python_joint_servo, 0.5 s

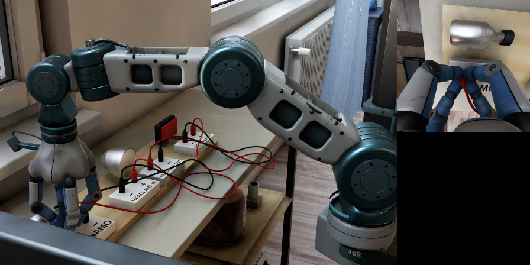R joints -1 63 48 53 -1 78 149, 469 -443 72, 0 0 -100, -87 49 0, 8, tips 0 -14 156, 13 0 156, 0 14 155, -14 0 156. Torso joints 436. Base. Camera 1024 228 576, -76 -53 -37, -57 82 0
arm.servo_j([-0.016, 1.093, 0.846, 0.927, -0.021, 1.368, 2.602])
arm.gripper.move(0.008)
arm.move_thumb(0.000, -0.014, 0.156)
arm.move_index(0.013, 0.000, 0.156)
arm.move_middle(0.000, 0.014, 0.155)
arm.move_ring(-0.014, 0.000, 0.156)
torso.move(0.436)
base.move(0.000, 0.000, 0.000)

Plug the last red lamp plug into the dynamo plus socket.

arm.servo_j([-0.025, 1.102, 0.872, 0.944, -0.016, 1.326, 2.598])
arm.gripper.move(0.000)
arm.move_thumb(0.000, -0.004, 0.150)
arm.move_index(-0.002, 0.000, 0.146)
arm.move_middle(0.000, -0.002, 0.146)
arm.move_ring(0.002, 0.000, 0.147)
